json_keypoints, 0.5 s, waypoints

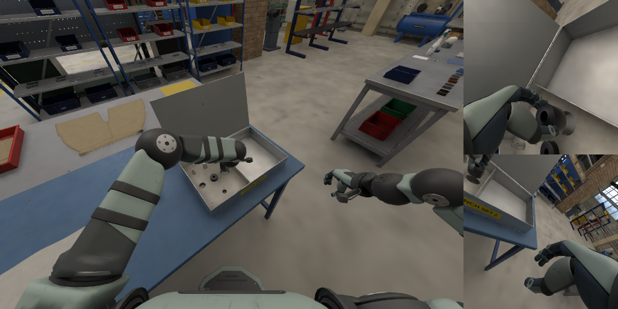R 401 -348 200, 1 0 -100, 100 -1 1, 31, tips 12 17 105, 20 61 105, 6 61 105, -8 34 55. L 590 33 95, 5 5 -100, -94 -34 -6, 38, tips 12 -12 104, 20 -62 105, 5 -63 105, -8 -36 47. Base. Head 0 49. Camera 133 -2 685, 66 0 -75, 0 -100 0
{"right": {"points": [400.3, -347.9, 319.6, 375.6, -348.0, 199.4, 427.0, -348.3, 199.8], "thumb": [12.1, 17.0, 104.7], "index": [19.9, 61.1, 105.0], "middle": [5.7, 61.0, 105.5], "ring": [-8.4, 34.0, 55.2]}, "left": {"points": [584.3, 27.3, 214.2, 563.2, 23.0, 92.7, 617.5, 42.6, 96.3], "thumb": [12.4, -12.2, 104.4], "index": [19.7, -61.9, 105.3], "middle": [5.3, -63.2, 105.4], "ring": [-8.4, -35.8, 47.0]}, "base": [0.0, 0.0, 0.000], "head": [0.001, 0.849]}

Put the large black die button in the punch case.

{"right": {"points": [400.2, -348.5, 319.3, 375.5, -348.6, 199.1, 426.8, -348.9, 199.5], "thumb": [12.3, 17.0, 104.7], "ring": [-8.4, 34.0, 55.3]}, "left": {"points": [565.7, 11.0, 191.4, 567.8, 21.6, 70.0, 607.6, 35.6, 79.6], "thumb": [14.6, -42.1, 95.7], "index": [17.6, -47.2, 101.6], "middle": [5.0, -48.7, 100.4], "ring": [-8.3, -35.1, 47.7]}}
